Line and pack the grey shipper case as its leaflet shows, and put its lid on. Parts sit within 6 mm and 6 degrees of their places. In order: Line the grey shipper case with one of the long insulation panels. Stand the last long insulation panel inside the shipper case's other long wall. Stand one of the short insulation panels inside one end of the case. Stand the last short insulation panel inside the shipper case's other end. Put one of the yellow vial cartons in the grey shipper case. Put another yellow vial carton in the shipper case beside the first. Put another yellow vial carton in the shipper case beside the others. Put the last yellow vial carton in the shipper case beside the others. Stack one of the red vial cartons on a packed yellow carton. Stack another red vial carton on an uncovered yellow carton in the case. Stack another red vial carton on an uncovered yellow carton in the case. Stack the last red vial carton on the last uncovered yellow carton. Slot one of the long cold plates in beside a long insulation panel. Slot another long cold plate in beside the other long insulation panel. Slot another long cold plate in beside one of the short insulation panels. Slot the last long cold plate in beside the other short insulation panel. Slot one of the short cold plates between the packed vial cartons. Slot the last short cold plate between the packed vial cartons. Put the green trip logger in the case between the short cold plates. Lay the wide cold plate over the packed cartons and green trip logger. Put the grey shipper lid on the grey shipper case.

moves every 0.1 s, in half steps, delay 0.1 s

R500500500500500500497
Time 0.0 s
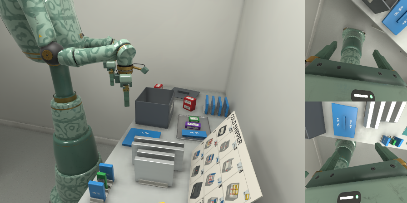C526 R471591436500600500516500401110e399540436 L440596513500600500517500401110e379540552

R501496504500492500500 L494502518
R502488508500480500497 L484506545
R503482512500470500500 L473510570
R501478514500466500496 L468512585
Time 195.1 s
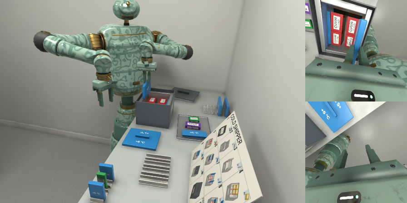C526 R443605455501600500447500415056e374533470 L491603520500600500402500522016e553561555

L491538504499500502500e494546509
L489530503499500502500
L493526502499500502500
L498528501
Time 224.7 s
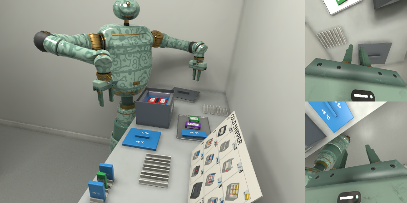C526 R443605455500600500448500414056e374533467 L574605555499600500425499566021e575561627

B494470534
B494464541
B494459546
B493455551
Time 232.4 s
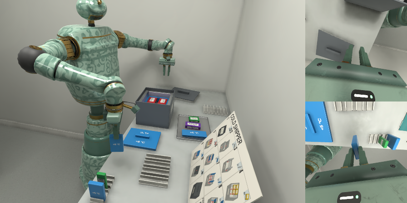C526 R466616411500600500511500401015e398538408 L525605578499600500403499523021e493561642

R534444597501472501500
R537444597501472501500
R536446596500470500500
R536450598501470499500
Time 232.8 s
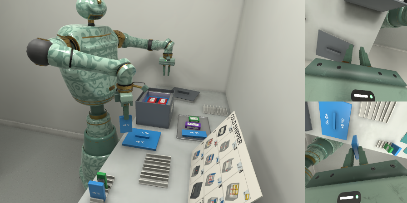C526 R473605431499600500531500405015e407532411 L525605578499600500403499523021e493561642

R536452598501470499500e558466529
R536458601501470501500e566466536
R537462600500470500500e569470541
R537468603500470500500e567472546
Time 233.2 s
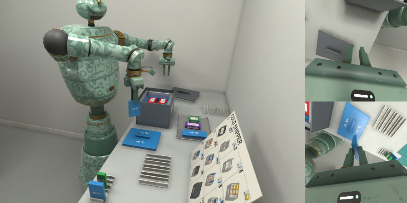C526 R481596452499600500552500414015e420525418 L525605578499600500403499523021e493561642

R537474603501468499500
R539478607501468499500
R540484605500468500500
R540488608500468500500
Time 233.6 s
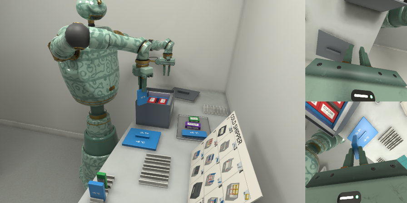C526 R489591474499600499570500429015e435521430 L525605578499600500403499523021e493561642

R539492607501468499500
R539498607501466499500
R539502607501466499500
R540502605501468499500
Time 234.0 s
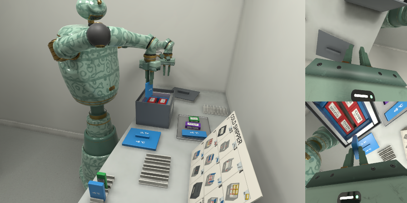C526 R497591497499600499585500447015e449523446 L525605578499600500403499523021e493561642

R540502608501468499500
R540502608501468499500
R538506604501468499500
R533518590501472499500
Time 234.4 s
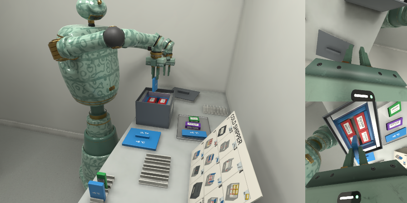C526 R506591519499600500595501469015e458528466 L525605578499600500403499523021e493561642

R528534572500478497500
R516552538500488497500
R506564511
R501566496e504532501
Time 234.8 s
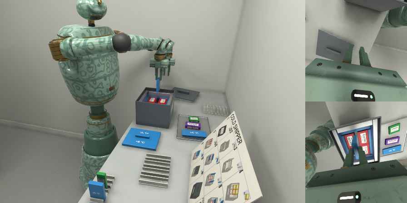C526 R509601530500600500598500479015e462536476 L525605579499600500403499523021e493561642

R500558497e503528503
R500534500500500500500
hold
R500500497
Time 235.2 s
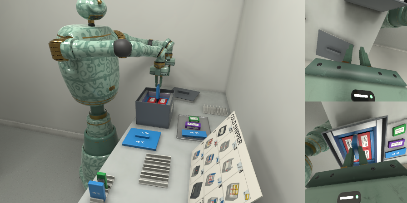C526 R510609530500600500598500479015e462541477 L525605579499600500403499523021e493561642

hold
hold
hold
R496504496501502499500
R494512494503502497500
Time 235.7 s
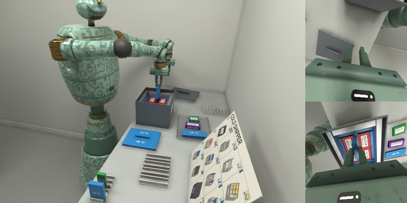C526 R510610529500600500598500479015e462541476 L525605578499600500403499523021e493561642

R494518494
R497520497
R500526500
R500534500
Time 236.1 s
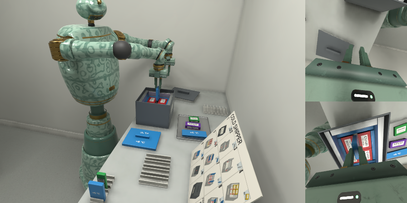C526 R509614528501600501598499478015e462543475 L525605578499600500403499523021e493561642

R499538501
R497536500
R499532499
R500532500
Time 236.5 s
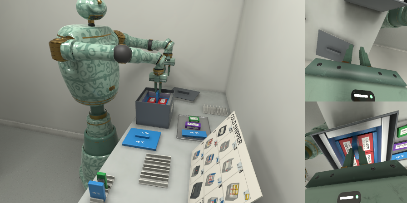C526 R509622528501600501598499478015e462549476 L525605578499600500403499523021e493561642

R500534500
R499536501
R499532501
R499524501
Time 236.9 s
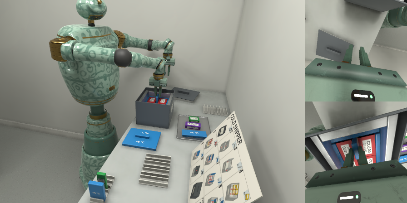C526 R509629528501600501598499478015e462554477 L525605578499600500403499523021e493561642

R499512499
hold
hold
hold
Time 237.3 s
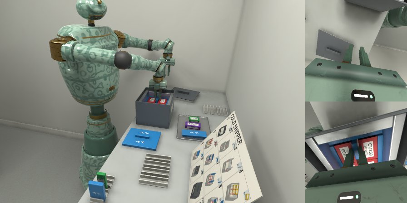C526 R509632528501600501598499478015e462555477 L525605578499600500403499523021e493561642

hold
R500500500500500500510
R500500500500500500509
hold
hold
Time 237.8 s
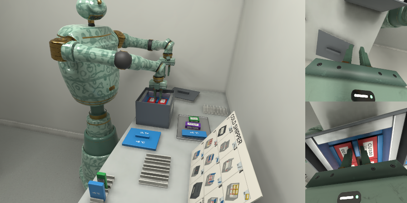C526 R509632528501600501598499478024e462555477 L525605578499600500403499523021e493561642

R497496500
R499488499
R500474500
R500448500
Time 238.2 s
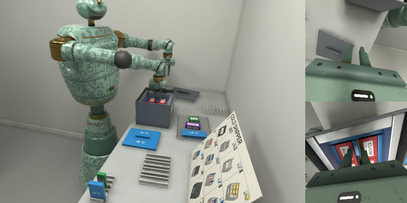C526 R509629528501600501598499478024e462553477 L525605578499600500403499523021e493561642

R499424499e503446489
R496406487500504500500
R490408470500508500500
R478438437500516500500
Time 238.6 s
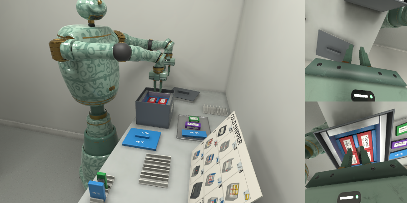C526 R508612526502600501597499475024e461541471 L525605579499600500403499523021e493561642

R467480407499524501500
R461506390500528503500
R463512389500530503500
R461514387500530503500
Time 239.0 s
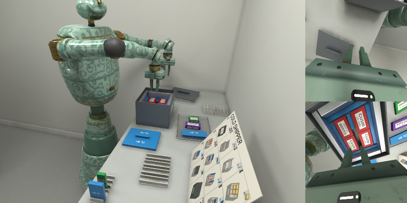C526 R501610505501600501591499458024e455536452 L525605578499600500403499523021e493561642

R460514389499530501500e448490410
R460514389500530500500e445488419
R460514389499530501503e441494423
R460512389500528503500e437498427
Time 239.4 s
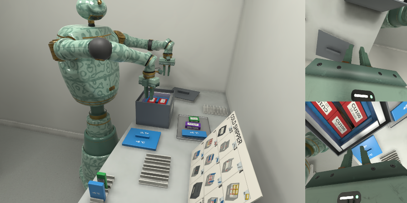C526 R493613482502600500580499439027e443534434 L525605578500600500403500523021e493561642

R460514392500528503500e432502432
R463512392500528500500
R461514390499528501500
R461512390499530501500
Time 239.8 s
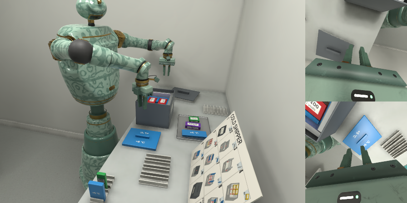C526 R485616459501600501566500425027e429536421 L525605578499600500403499523021e493561642

R461512390499530501500
R463512392499528501500
R463512392499528501500
R461512390500528500500
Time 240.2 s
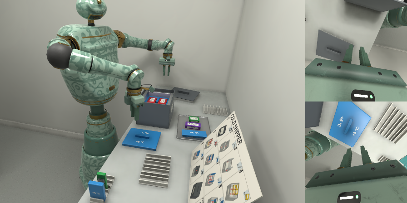C526 R478618436500600500548500412027e414538412 L525605578499600500403499523021e493561642

R461512390500530500500
R463512392499528501500
R463512392499528501500
R464512393497528500500
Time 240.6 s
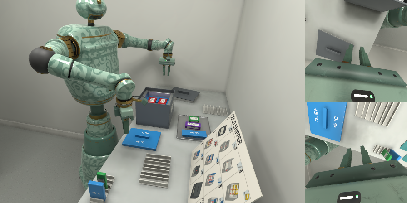C526 R470621413500600501529501404027e402541408 L525605578499600500403499523021e493561642

R463512392497528500500e467504493
R461512390500530500500
R463510395500530500503
R463512395497528500500
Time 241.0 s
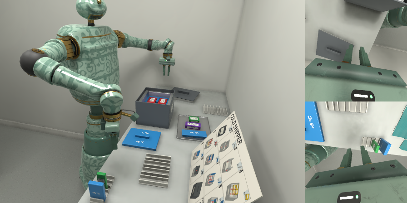C526 R462624390500600501508501400030e396543407 L525605578499600500403499523021e493561642

R464512393497528500500
R464516393500528500500
R466524400500526500500
R476538427497518500500
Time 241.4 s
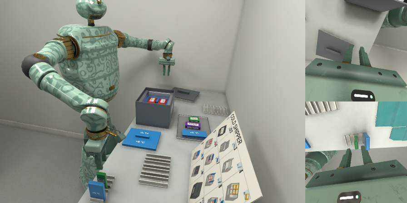C526 R454627368500600501488501401030e399548408 L524605578499600500403500523021e493561642

R488550461497510500500
R497536486
hold
hold
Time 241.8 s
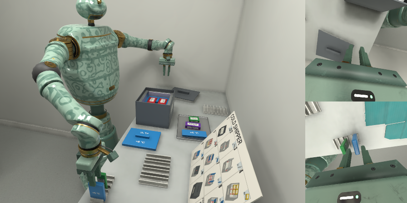C526 R452635363500600500483500401030e403553409 L525605578499600500403499523021e493561642

hold
hold
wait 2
R503498500500502500500
hold
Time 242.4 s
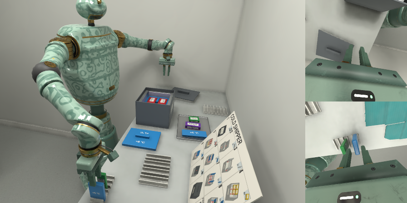C526 R452634363500600500483500401030e404553409 L525605578499600500403499523021e493561642

hold
R499500501
hold
R497504500
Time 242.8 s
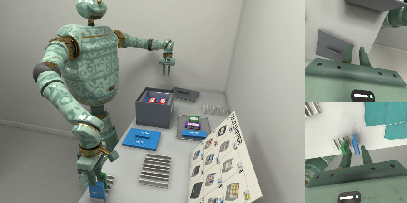C526 R453634363500600500482500402030e404553409 L525605578499600500403499523021e493561642

R499514501
R499522501
R497524500500498500500
R496520501
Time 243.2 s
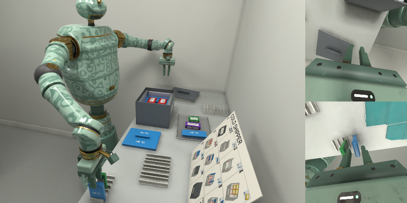C526 R452638363500600500483500401030e405556410 L525605578499600500403499523021e493561642

R499514501
R499508501
hold
hold
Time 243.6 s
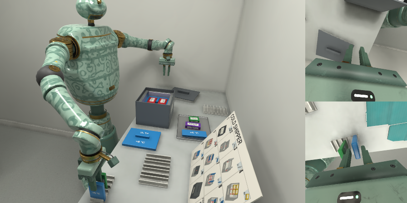C526 R452641363500600500483500401030e405557410 L525605578499600500403499523021e493561642

hold
R499498499500500500496
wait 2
R501500501500500500496
hold
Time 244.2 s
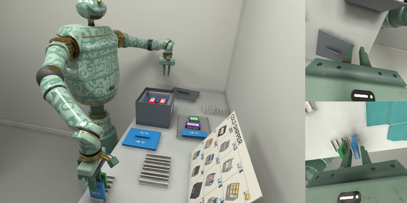C526 R452640363500600500483500401022e406557410 L525605578499600500403499523021e493561642

R499500501500500500496
hold
R499498501500500500496
R500498500
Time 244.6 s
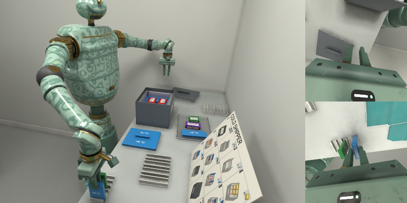C526 R452641363500600500483500401015e405557410 L525605578499600500403499523021e493561642

R500498500500500500496
hold
hold
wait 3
R499474499e491476494
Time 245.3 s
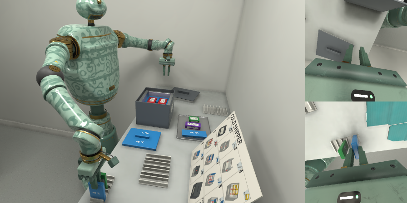C526 R452641363499600500483500401015e406557410 L525605578499600500403499523021e493561642

R499444499
R499416501
R500400506
R506396520500494500500
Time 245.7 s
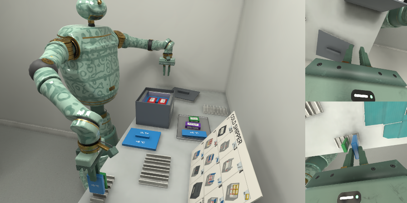C526 R452625363500600500483500401015e400548408 L525605578499600500403499523021e493561642

R513406541500486500500
R525430569500478500500
R533458590501472501500e482470499
R537474603501470501500e494476500
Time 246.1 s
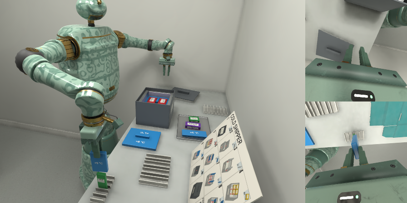C526 R457610376500600499498499400015e393540407 L524605578499600500403499523021e493561642

R537482605501468501500e501486501
R537486605503468500500e510488504
R539486607503468500500e518486504
R540486608501466499500e530482507
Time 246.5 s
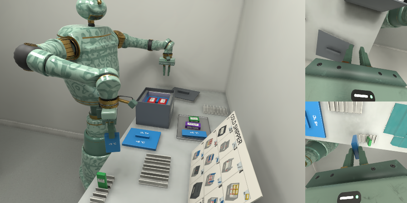C526 R465607397500600500520500402015e395537407 L525605578499600500403499523021e493561642

R540484608500466500500e537484508
R537486605501468501500
R537484605501468501500
R538486604501468499500
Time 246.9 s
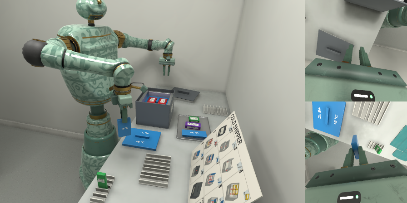C526 R473604420499600499543500410015e403533409 L525605578499600500403499523021e493561642

R538486604501468499500
R537484605501468499500
R536484604501468501500
R537484603501468501500e570480537
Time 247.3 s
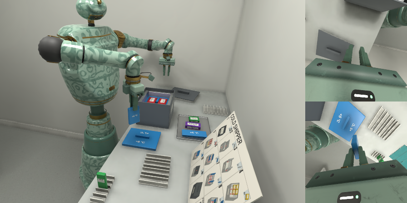C526 R481601441500600500562500422015e416531414 L525605578499600500403499523021e493561642

R538486604501468499500
R538484604501468499500
R536484604501468499500
R537484603500468500500
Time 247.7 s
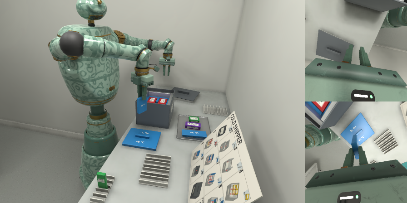C526 R489598463500600500579500439015e431528424 L525605578499600500403499523021e493561642

R537484605500468500500
R538484604501468499500
R537484603501468499500
R536484601501468499500
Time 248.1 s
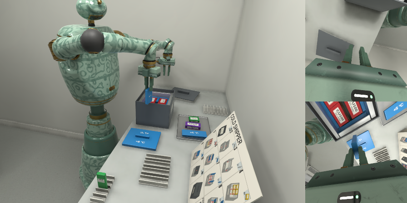C526 R497595485500600500591500459015e444527438 L525605578499600500403499523021e493561642

R534488600501468499500
R530504587501474499500
R524524568500480500500
R513546535
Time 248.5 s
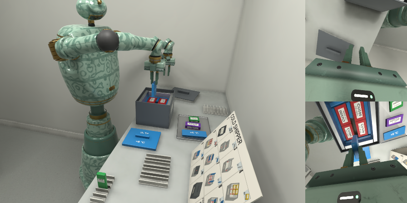C526 R504596503499600500597501477015e454530452 L525605579499600500403499523021e493561642

R504560510501496499500
R500562497e506532500
R497554497e504526501
R497532500e501520499
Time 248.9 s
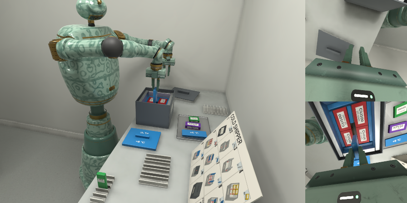C526 R504608505500600501598500479015e456537454 L525605578499600500403499523021e493561642

R499512499e501512499
hold
hold
hold
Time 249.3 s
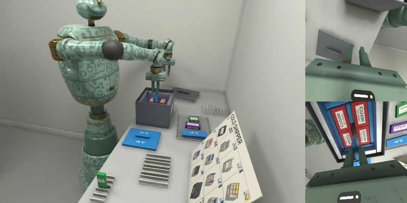C526 R504610505500600500598500479015e456538453 L525605578499600500403499523021e493561642

R499498501
hold
hold
R497498500
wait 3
R497506503497500497500
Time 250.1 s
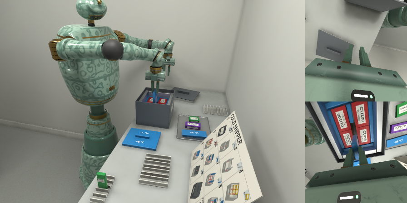C526 R504610505500600500598500479015e456538453 L525605578499600500403499523021e493561642

R494514503496502496500
R494520503
R497522500499500499500
R500526500
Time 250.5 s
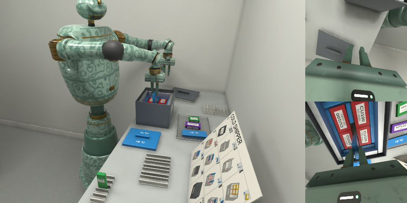C526 R503614505502600498598498478015e456540454 L525605578499600500403499523021e493561642

R501532499
R500536500
R500538500
R500534500
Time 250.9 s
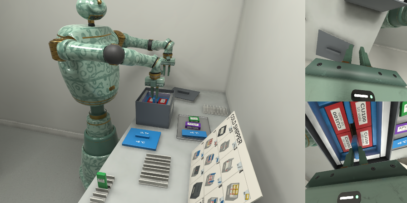C526 R504621505502600498598498479015e457545455 L525605578499600500403499523021e493561642

R500532500
R499532499
R499534499
R499532501
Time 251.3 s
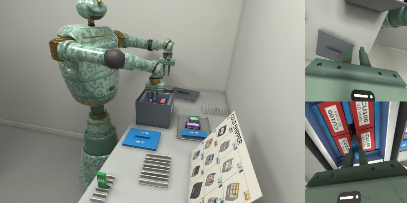C526 R504629505502600498598498479015e457550455 L525605578499600500403499523021e493561642

R499524501
R500512500
hold
hold
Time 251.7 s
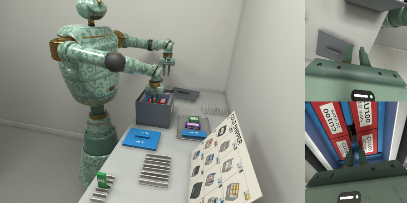C526 R504632505502600498598498479015e457552456 L525605578499600500403499523021e493561642

hold
R500498500500500500510
R500498500500500500509
hold
hold
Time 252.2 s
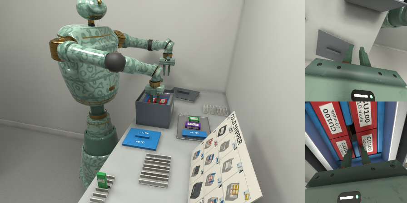C526 R504632505502600498598498479024e457552456 L525605578499600500403499523021e493561642

R497494500
R497484500
R499464499
R500438500
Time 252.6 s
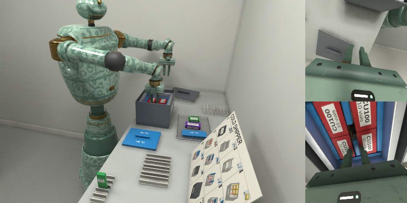C526 R504628505502600498598498479024e457550455 L525605578499600500403499523021e493561642

R497418497500502500500
R494404489500504500500e491430483
R485418466500512500500
R472458431500522500500
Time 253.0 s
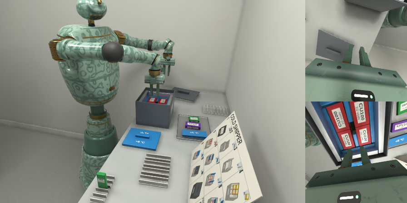C526 R503611502503600498597497475024e455537451 L525605579499600500403499523021e493561642

R463492406501530501500
R460508397501534501500
R460514395501534501500
R460514397501534501500
